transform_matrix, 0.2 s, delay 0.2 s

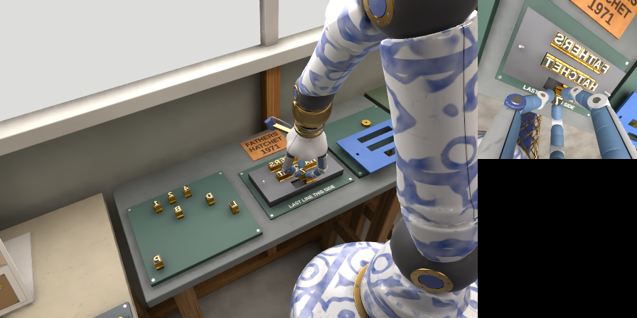R 361 -171 63, 10 -12 -99, -42 -90 7, 14, tips 0 -13 146, 14 7 147, -15 8 146. Base. Camera 89 346 665, 49 -53 -69, -78 -63 -6
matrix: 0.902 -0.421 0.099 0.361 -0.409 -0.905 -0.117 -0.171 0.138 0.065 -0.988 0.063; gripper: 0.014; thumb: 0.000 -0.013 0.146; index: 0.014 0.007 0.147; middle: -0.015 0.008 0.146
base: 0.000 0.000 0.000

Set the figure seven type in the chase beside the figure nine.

matrix: 0.900 -0.425 0.095 0.362 -0.410 -0.901 -0.143 -0.173 0.146 0.090 -0.985 0.047; gripper: 0.000; thumb: 0.000 -0.007 0.143; index: 0.001 0.003 0.141; middle: -0.002 0.004 0.140
